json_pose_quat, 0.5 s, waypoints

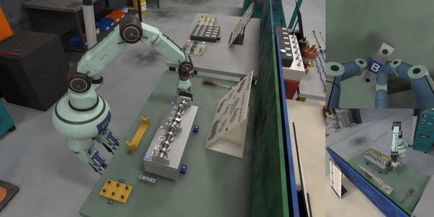R 446 297 83, -8 11 -99, 59 -80 -14, 10, tips 0 -21 147, 7 6 143, -5 7 144. Base. Camera 714 -770 945, -26 70 -66, 94 33 -2
{"arm": {"position": [0.446, 0.297, 0.083], "rotation": [0.067, -0.947, -0.313, 0.021], "gripper": 0.010, "thumb": [0.000, -0.021, 0.147], "index": [0.007, 0.006, 0.143], "middle": [-0.005, 0.007, 0.144]}, "base": [0.000, 0.000, 0.000]}

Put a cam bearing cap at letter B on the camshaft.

{"arm": {"position": [0.433, 0.238, 0.196], "rotation": [0.065, -0.960, -0.273, 0.022], "gripper": 0.000, "thumb": [0.000, -0.002, 0.138], "index": [-0.001, -0.005, 0.136], "middle": [0.005, -0.008, 0.135]}}
